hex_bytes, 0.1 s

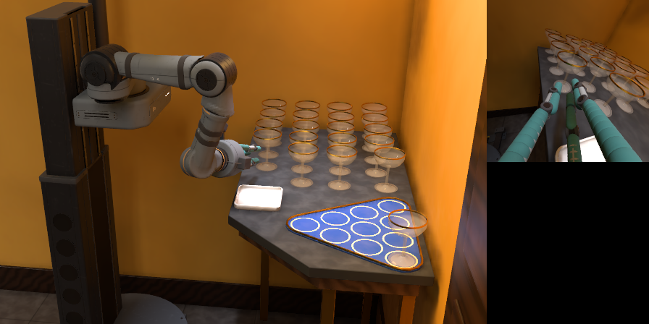R 32 721 1688, 48 28 83, 55 -83 -4, 25. Base. Camera 801, 0 40 91, 100 -1 0

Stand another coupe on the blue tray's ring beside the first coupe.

7FB7FB80D800800800CD4800800800
